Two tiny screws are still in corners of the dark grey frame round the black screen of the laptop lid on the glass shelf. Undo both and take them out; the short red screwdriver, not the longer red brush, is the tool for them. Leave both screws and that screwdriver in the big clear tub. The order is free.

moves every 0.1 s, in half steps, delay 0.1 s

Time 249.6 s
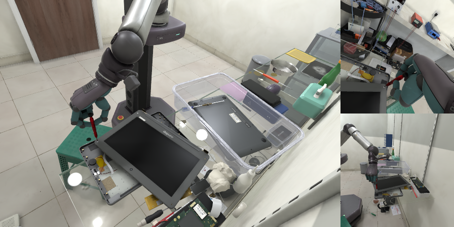C545 R458601334500600490416495447001t518534607i519555608m507545563r489544556l478542551e496516436

R498500501500454500500
R498500501500452500500
R498500501500452500500
R498500501499454498500
R498500501499454498500
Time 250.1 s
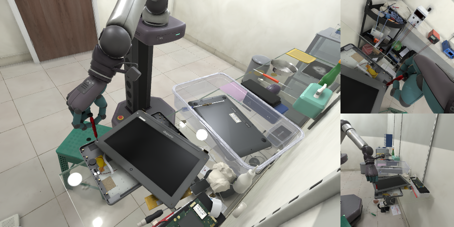C545 R458601334503600491438495422001t518534606i519555607m507545563r489544556l478542551e487511439

R498500501499454498500t500505498i501495498
R500500500500454500500
R500500500500454500500
R500500500500454500500
R498500501499452498500
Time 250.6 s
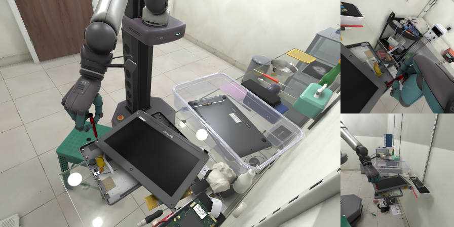C545 R458601334505600493465495406001t518534606i519555608m507545563r489544556l478542551e471510442

R498500501499452498500e397536517
R498500501499454498500
R498500501500454500500
R498500501500454500500
R500500500500454500500
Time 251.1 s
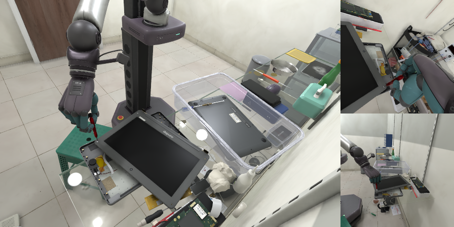C545 R458601333507600495497495400001t518534606i519555608m507545563r489544556l478542551e453516445

R500500500499454498500
R500500500499452498500
R498500501500452497500
R498500501502452499500
R501500502500454500500
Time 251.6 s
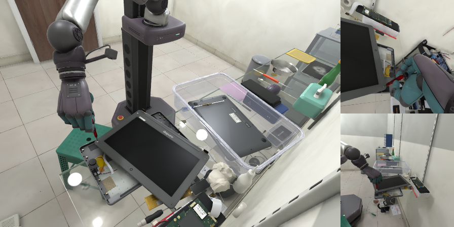C545 R458601333509600497530495405001t518534606i519555608m507545563r489544556l478542551e441527445

R501500502500454500500
R501500502500456500500
R501500502500468500500
hold
hold
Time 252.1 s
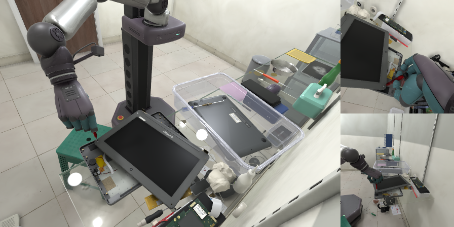C545 R458601333510600500556495417001t518534606i519555608m507545563r489544556l478542551e441539441

R501500504500498500500
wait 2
R500498503
R500494503
R500492503
R501490502500506500500
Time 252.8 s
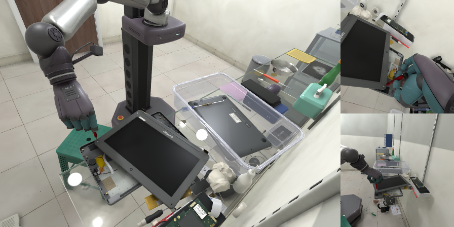C545 R458601333510600500557495418001t518534606i519555608m507545563r489544556l478542551e441540441

R502490503499532506500
R503492508499564508500e503408533
R503494510499590508500e532378531
R500498510499600506500
R499500508500604503500
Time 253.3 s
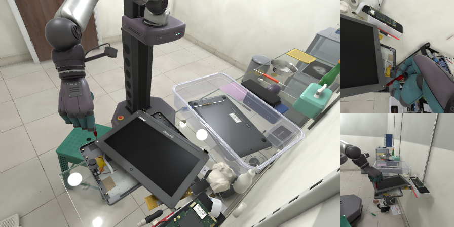C545 R459600333505600499527497404001t518534607i519555608m507545563r489544556l478542551e442528445

R496498505498606501500
R496494505498606501500
R497490502498606501500
R497490502498606501500
R500490503497608502500e642524461
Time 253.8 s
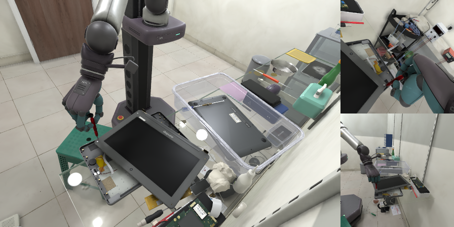C545 R458601334503600497456498410001t518534607i519555608m507545563r489544556l478542551e470510442

R502492503497608502500
R502492503500608503500
R505494504500608503500
R505498504501604502500
R508500504501588502500
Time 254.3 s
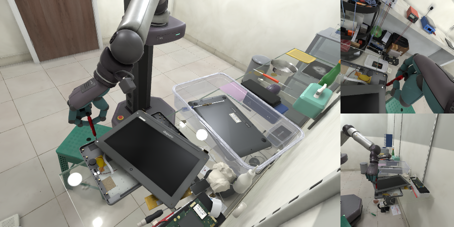C545 R457599334499600494407497464001t518534607i519555608m507545563r489544556l478542551e492519434

R506500505503572500500
R506500505502558499500
R505500506500548500500
R505502509500534500500
R503502510500520500500
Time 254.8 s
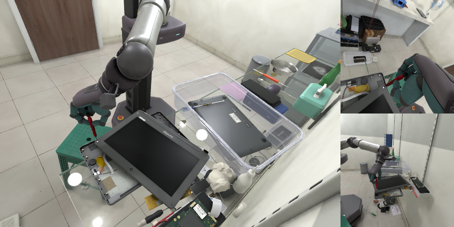C545 R458599334496600496401497510001t518534607i519555608m507545563r489544556l478542551e492542426

hold
R502500509500504500500
R501500507
hold
hold
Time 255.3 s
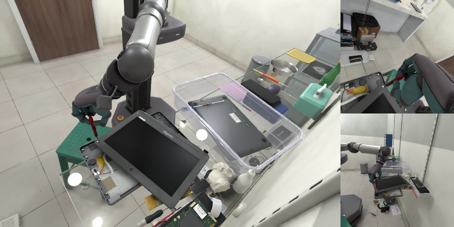C545 R458600335496600496401496516001t518534607i519555608m507545563r489544556l478542551e489553424

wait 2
R500500503
hold
R500502503
R500502503
hold
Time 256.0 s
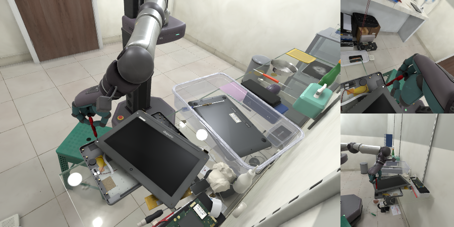C545 R458601335496600496401496516001t518534607i519555608m507545563r489544556l478542551e489554424

hold
R501500504
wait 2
R501496504
R500494503
hold
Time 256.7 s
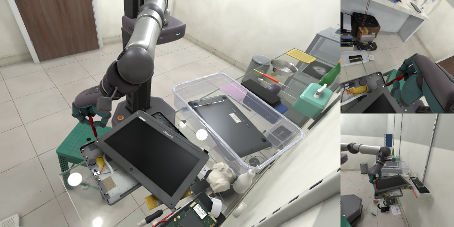C545 R458601335496600497401496516001t518534607i519555608m507545563r489544556l478542551e489555424

R500494503
hold
hold
hold
Re504490502
R499498506
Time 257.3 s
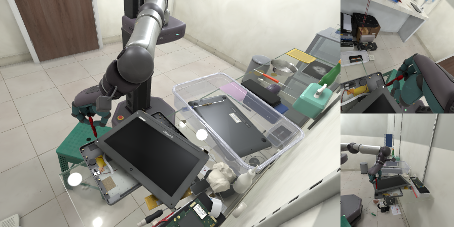C545 R458600335496600496401496516001t518534607i519555608m507545563r489544556l478542551e489554424

hold
hold
R501498504
R501498504499500498500
Re500498500
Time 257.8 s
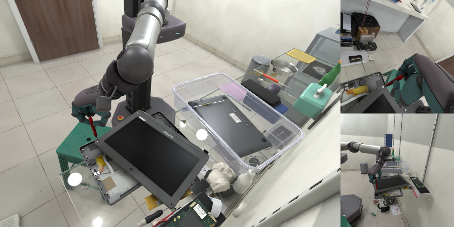C545 R458600335496600497401496516001t518534607i519555608m507545563r489544556l478542551e490552424

hold
hold
hold
hold
hold
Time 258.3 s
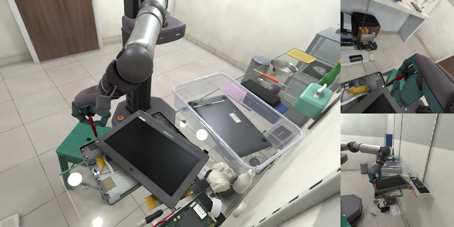C545 R458600335497600496401497516001t518534607i519555608m507545563r489544556l478542551e490552424

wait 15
R500500503
hold
hold
R501498504
hold
